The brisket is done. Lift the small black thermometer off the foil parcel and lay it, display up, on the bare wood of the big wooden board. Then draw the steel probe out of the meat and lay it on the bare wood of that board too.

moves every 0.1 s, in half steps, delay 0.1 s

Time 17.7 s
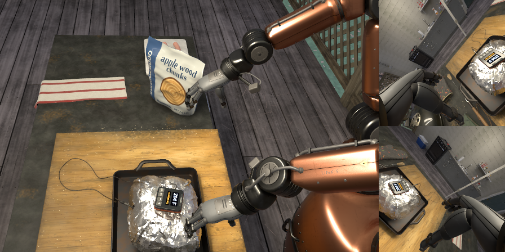C546 R524671434500600500401500490080t513490603i518589604m503590605r489590602e615587440 L523682348500600500599500510080t513510603i518411604m503411605r489410602e604590322

hold
R497508491500502500500
R490520476500504500500
R479536458500506500500
R472550442500508500500
R468558433500510500500
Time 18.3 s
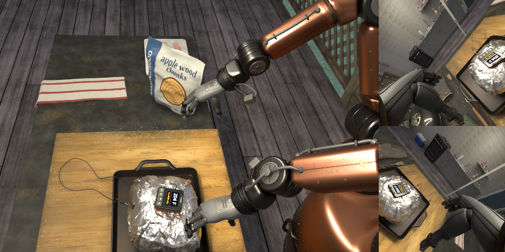C546 R520678426500600500400500494080t513490603i518589604m503590605r489590602e607588437 L523682349500600500599500511080t513510603i518411604m503411605r489410602e604590322

R467560429500510500500
R467560429500512500500
R468558431500512500500
R468556431501510502500
R468558431501510502500
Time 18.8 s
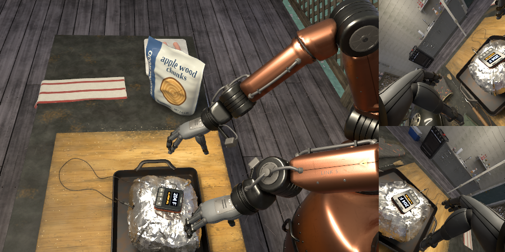C546 R511695407500600500400500504080t513490603i518589604m503590605r489590602e588593406 L523682348500600500599500511080t513510603i518411604m503411605r489410602e604590322

R468558433500512500500
R470558436498512501500
R475548445498508501500
R483532462500506500500
R491518480
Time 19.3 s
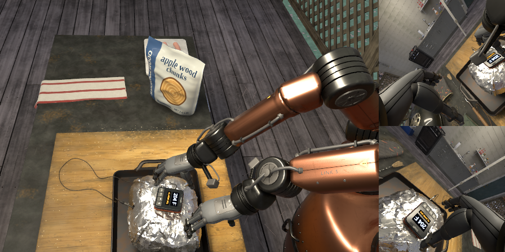C546 R503708392500600500401500512080t513490603i518589604m503590605r489590602e580604387 L523682348500600500599500511080t513510603i518411604m503411605r489410602e604590322

R497506492
hold
hold
hold
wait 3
R501514502
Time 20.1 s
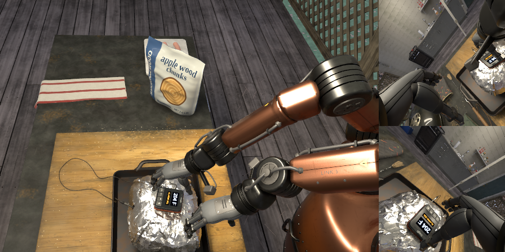C546 R503709390500600500401500513080t513490603i518589604m503590605r489590602e579607384 L523682348500600500599500511080t513510603i518411604m503411605r489410602e604590322

R501532502
R498542501
R497544499
R498538501
R498530501
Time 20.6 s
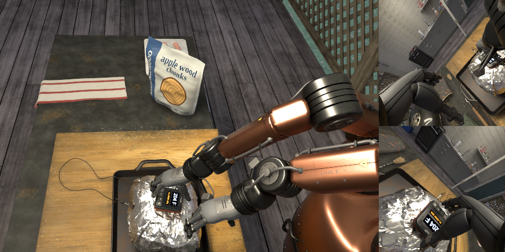C546 R502720391500600500401500513080t513490603i518589604m503590605r489590602e575615377 L523682348500600500599500511080t513510603i518411604m503411605r489410602e604590322

R500516500
hold
hold
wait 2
Rt500505501i500495501m500495500r500495500
hold
